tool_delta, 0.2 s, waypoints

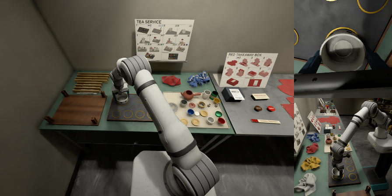R -200 739 605, 0 100 -1, -95 0 -32, 93. Base. Camera 806, 0 78 63, 100 0 0

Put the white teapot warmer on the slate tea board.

R500500507500500501491 B500500500
